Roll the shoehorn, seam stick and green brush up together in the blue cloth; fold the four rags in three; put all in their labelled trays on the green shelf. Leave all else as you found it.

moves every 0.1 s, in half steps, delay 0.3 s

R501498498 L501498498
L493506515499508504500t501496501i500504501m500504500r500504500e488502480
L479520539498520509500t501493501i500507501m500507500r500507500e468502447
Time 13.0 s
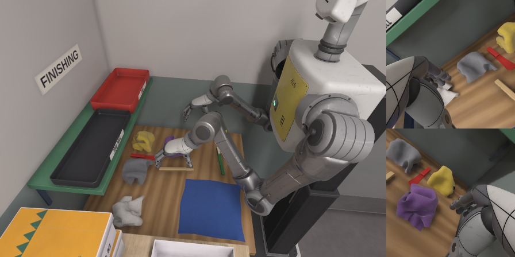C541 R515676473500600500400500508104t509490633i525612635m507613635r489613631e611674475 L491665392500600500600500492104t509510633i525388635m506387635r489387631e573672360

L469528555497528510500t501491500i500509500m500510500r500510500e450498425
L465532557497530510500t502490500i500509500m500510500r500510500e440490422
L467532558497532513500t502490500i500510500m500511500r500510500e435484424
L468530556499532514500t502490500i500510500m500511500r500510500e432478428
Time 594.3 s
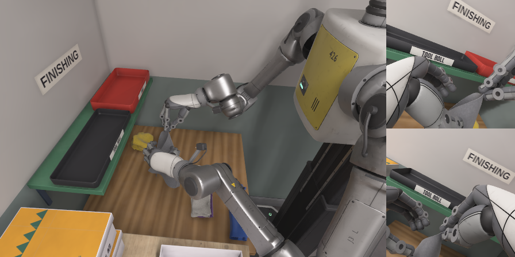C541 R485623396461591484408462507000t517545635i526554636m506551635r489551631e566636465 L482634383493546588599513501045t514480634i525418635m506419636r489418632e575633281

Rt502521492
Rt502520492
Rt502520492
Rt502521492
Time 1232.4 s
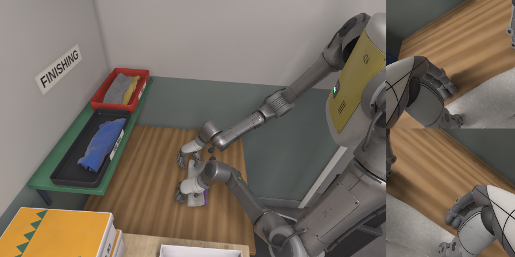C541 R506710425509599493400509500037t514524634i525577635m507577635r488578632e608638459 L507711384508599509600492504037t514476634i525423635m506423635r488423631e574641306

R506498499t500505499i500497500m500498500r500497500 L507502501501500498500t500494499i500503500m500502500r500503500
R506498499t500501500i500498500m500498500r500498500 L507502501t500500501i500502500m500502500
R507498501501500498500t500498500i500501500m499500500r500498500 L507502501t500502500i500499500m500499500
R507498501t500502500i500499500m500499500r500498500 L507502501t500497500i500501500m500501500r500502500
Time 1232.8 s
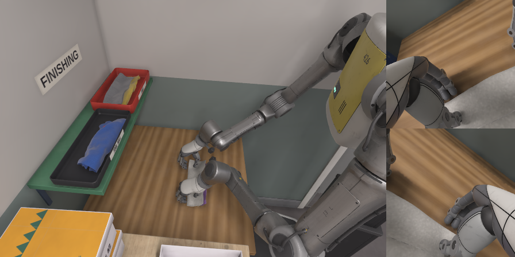C541 R507711425510599493401510500029t515529634i525574635m507575635r488573632e608638459 L507711384508599509600492504030t515472634i525426635m506425635r488426632e574641306

R506498499500500497500t500499501i500499501 L507502501500500497500t500501500i500501500
R504498501498500496500t500502501i500496500m500496500r500497500 L507502501t500499501i500504500m500504500r500503500
R504498501499500494500t500503501i500495500m500496500 L507502501500500497500t500499501i500504500m500504500
Rt501504500i500494500m500496500r500497500 L507502501500500497500i500504500m500504500r500503500
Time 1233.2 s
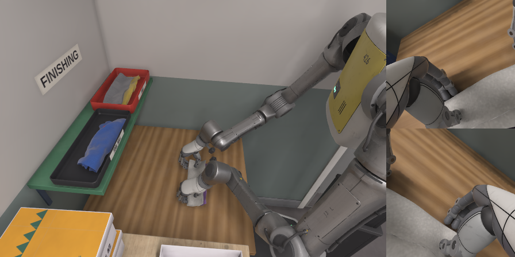C541 R508711425511599493401511500027t515530633i525573635m506574635r488570632e608638459 L508711384509599509599491504026t515469633i525427635m506426635r489430631e574641306

R503498500501500496500t501505500m500496500 L507502501500500497500t500499501i500504500m500504500
R503498500t500501500i500499500m500499501 L504502501500500497500t500499500i500504500m500504500
R503498500t501507498i500496499m500499500r500496500 L504502501t500496499i500503499m500501500r500503500
Rt501514496i499492498m500497499r500495500 Lt501489497i499506498m500503499r500504500
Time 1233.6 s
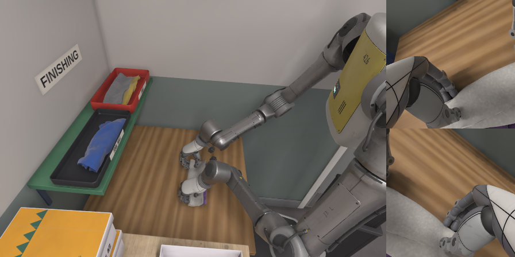C541 R509711425514599493401514500019t516533634i525567635m507569635r488567632e607638459 L509711384511599509599488504018t516465634i525432635m506431635r489433631e574641306

Rt501516495i499491497m500495498 Lt501484495i499508497m500504498
Rt499495501i500501500m500499500r500502500 Lt501486496
Rt499496501i500501500m500499500r500500499 Lt500490496m500503499r500501500
Rt499499500i500499500r500497500 Lt500492497i499505499r500501500
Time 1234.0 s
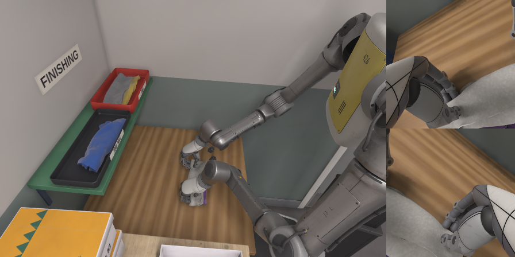C541 R509711425516598493401516500011t517538633i525563635m507567635r488564632e607637459 L510711384513599509599487504013t516463633i525435635m506434635r489435632e574641306

Rt500502500i500498500 Lt500493498
Rt499501500 Lt500493498r500501500
Rt499498501i500501500 Lt500494498m500502500r500502500
Rt499497501i500501501 Lt499497499i500503499
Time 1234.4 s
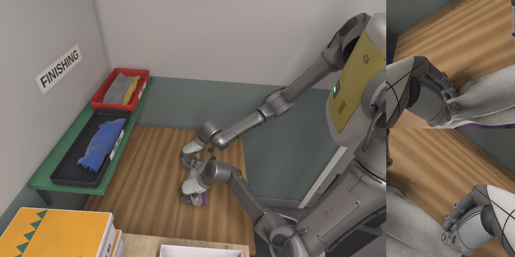C541 R509711425516598493401516500004t517542632i524560634m507564634r488561631e607637459 L510711384513599509599487504002t518456631i524438634m506436634r489438632e574641306

Rt499497501i500502501m500501501 Lt499499500i500502500m500501500
Lt499501500i500501500
Rr500499500 Lt499502501
Rt500499501m500499500 Lt499503501i501500500m500500501r500501500
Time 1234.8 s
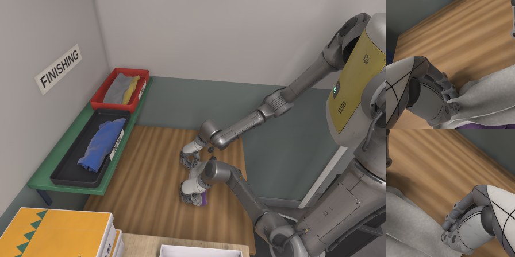C541 R509711425516598493401516500005t517541633i524560635m507564635r488559632e607637459 L510711384513599509599487504003t518456632i524438634m506437634r489440632e574641306

R501496498501500498500t499498501m500499500r500500499 L503500500501500498500t500498500i500502499m500501500
R498494499502500497500i500501500r500503500 Lt500496499i500503499
R497494498504500495500t499495500i501506500m500503500r500508500 L501500498503498500500t500490497i499506498m500504498
R497494498505500497500t499496500i501505500m500502500 L501498498504498498500t500489496i499507498
R497494498505500497500m500502500r500505500 Lt500489496i499507498m500504499
R498496499505502497500i500502500r500503500 L501498498501500498500t500489496i499507498r500501500
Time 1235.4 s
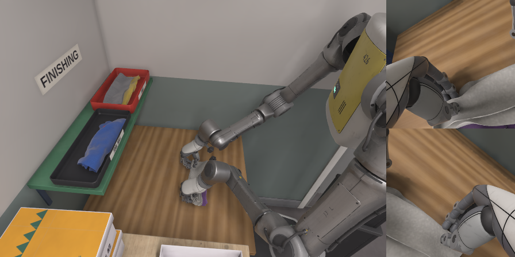C541 R509710425517598494402517500008t517538634i524561635m507564635r488560631e606637459 L510711384513599510599486504003t518457633i525439634m506437635r489441632e574641306

R498496499504502495500t499497500i500504500m500503500r500504500 L501498498503500500500t501489496
R500498500504500495500t499494500i500506500m500506500r500506500 L503498500504500498500t501488496m500504499
R500498500506500499500 L503498500t501488496i499507498
R503500500503500505500t500499500i500500501m500501500r501500500 L501498498503500500500t501488496r500501500
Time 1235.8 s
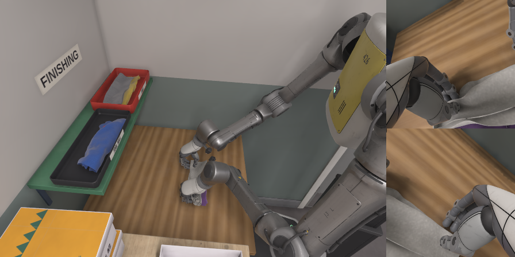C541 R508710425520598497402520501016t516535634i525567635m507567635r488567631e604636457 L510711384515598512599485504001t518456633i525440635m507438634r489442632e574641305

R506502499501500508500t500499500i500501500m500501500r500501500 L501498498503500500500t501488495i499508497
R506504499503500510500t500499500 L503498500t501487495m499504498r500502500
R504502501503500510500r500502500 Lt501487495i498508497
R506502499503498510500t500501500i500499500m500499500r500499500 Lt501487495
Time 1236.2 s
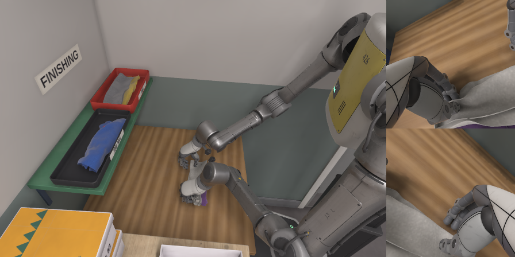C541 R508710425519598500402519502025t515530634i525571636m507571635r489571631e603636457 L510711384516598514599484504000t518456633i525440635m507439635r489443632e574641304

R506502499t500501500i500499500m500499500r500499500 Lt501487495m500504499
R504502501500500503500i500501500 Lt501487495
R504500501i500501500r500498500 Lt501487495
R504498501498500499500t500505499i499498500m500499500r500495500 Lt501487495
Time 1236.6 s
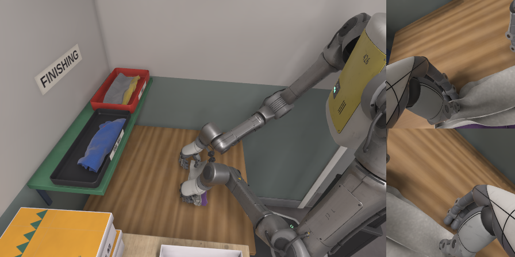C541 R508711424513599502401513501026t515530634i525572635m507572635r489572631e606638457 L510711384516598515599483504000t518456633i524440635m506439634r489444632e575641304

R504498501500500497500t500502500i500499500m500498500r500498500 Lt501487495
R504498501t500502500i500496500m500497500r500499500 Lt501487495
R506498499500500497500i500501500m500499500r500498500 Lt501487495
R506498499500500497500t500506499i500497500m500499500r500496500 Lt501487495
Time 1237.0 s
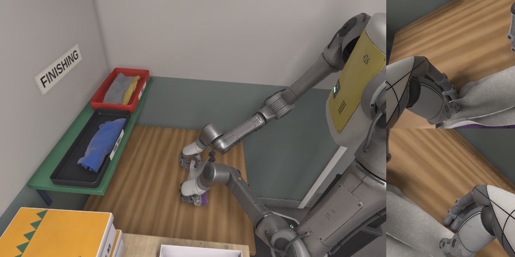C541 R509711425513599501401513501023t516532634i525571635m507571635r489569632e607638457 L510711384516598515599483504000t518456633i524440635m506440635r489444632e575641304

R506498499500500497500t500501500i500499500m500498500r500498500 Lt501487495
R506498499500500497500t500502500i500496500m500496500r500499500 Lt501487495
R504498501501500496500t500501501i500496500m500496500r500499500 Lt501487495
R504498501501500496500t500500501i500498500m500499500 Lt501487495
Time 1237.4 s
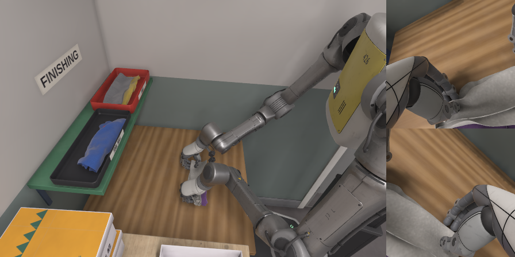C541 R510711425515599501401515502017t516535634i525569635m507569635r489566632e607638457 L510711384516598515599483504000t518456633i524440635m506440635r489444632e575641304

R506498499499500494500t500507498i499497499m500498499r500495500 Lt501487495
R506498499499500494500t501514496i499493498m500495499r500495500 Lt501487495
R504498501t502517494i499491497m500494498 Lt501487495
Rt501511496 Lt501487495
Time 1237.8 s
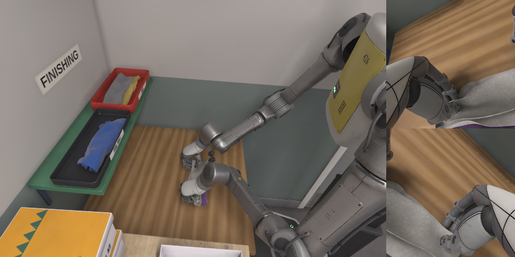C541 R510711425518598501402518502013t516536635i525565635m507565635r489565632e606638457 L510711384516598515599483504000t518456633i524440635m506440635r489444632e575641304

Rt500508497m500497499r500498500 Lt501487495
Rt500508497r500499500 Lt501487495
Rt500508497r500499500 Lt501487495
Rt500507498i499495499r500499500 Lt501487495
R500498500499500494500t500505498i500496499 L502498501t501487495
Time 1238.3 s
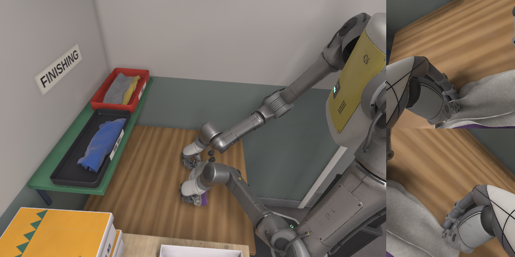C541 R511711425520598501402520502000t518546632i524561634m507562634r489559632e605637457 L510711384516598515599483504000t518456633i524440635m506440635r489444632e575641304

R500498500498500483500t499503499i500497499m500498499 L503494500500500503500t501487495
R497496500497500478500t499502499i500498499e451478497 L503492500502500504500t501487495
R496494499499500476500t499498501i500500501m499500500r500503500 L503492500503500505500t501487495
R496494499499502476500t499493502i500503501m500502501r500505500 L503492500t501487495
R498496499497502475500t499492502r500505500 L503492500502502504500t501487495
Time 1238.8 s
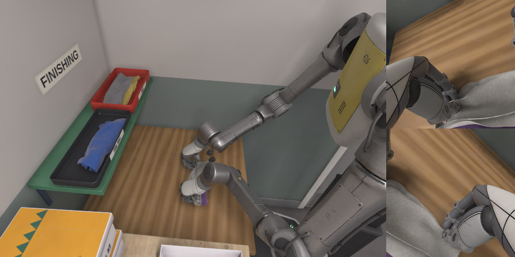C541 R511711425523597501403523502000t518546632i524561634m507561634r489558632e603636456 L510711384516598515599484504000t518456633i524440635m506440635r489444632e575641304

R497496500497500475500m500503501r500504500 L503490500503502505500t501487495
R497496500496500476500m500501500r500501500 L503490500503502505500t501487495
Rt499497500i500503500m500503500r500503500 L502494501502500504500t501487495
R504496501500500503500t500499500i500501500m500501500r500501500 Lt501487495
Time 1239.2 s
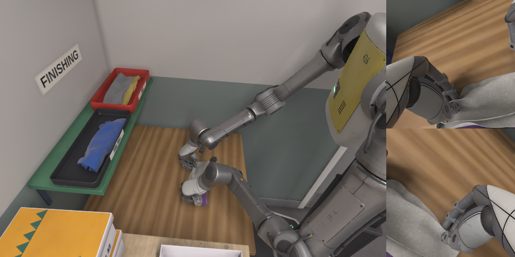C541 R511710424540592499408540502004t517542633i525562635m506562635r489562631e593632454 L510709384513598516599486504000t518456633i524440635m506440635r489444632e576641302

R510496500500500513500t499496500i500504500m500504500r500504500 Lt501487495
R514496501500500516500t500499500i500501500m500501500r500501500 Lt501487495
R512498501500500516500t499496500i500504500m500504500r500504500 Lt501487495
R510498500500500516500t500499500i500501500m500501500r500501500 L503498500t501487495
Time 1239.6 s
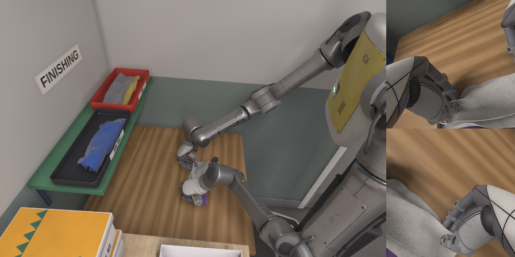C541 R510710424551586497414551501012t516537634i525565635m507565635r489566631e588629452 L510708384510598518599489502000t518456633i524440635m506440635r489444632e577641301

R508498499499500517500t500498500i500502500m500502500r500502500 Lt501487495
R507498501500500520500 Lt501487495
R507500501500500520500 Lt501487495
R508500499500500520500i500501500 Lt501487495
